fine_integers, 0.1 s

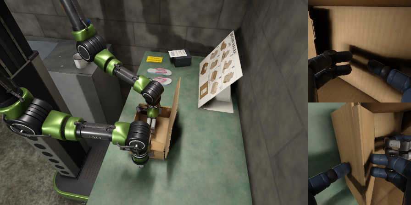R 472 -122 60, 0 58 -82, 0 82 58, 28, tips 0 -23 129, 12 23 131, -12 23 131. L 474 -2 14, 0 -52 -85, 1 85 -52, 22, tips 0 20 130, 12 -19 131, -12 -19 130. Base. Camera 577 -500 804, -12 65 -75, 99 17 0
47225,-12242,6044,48,29913,9485,2841,0,-2284,12943,1151,2266,13066,-1152,2268,13074,47444,-206,1401,104,30188,-8478,2243,0,2041,12964,1152,-1913,13101,-1151,-1912,13015,0,0,0

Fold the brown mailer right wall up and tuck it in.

47321,-11781,5346,48,30581,7157,4228,0,-2969,12941,1152,2958,13067,-1151,3061,13123,47259,-44,458,121,30216,-8662,4242,0,4115,13725,1152,-1901,13108,-1151,-1901,13023,1,7,3
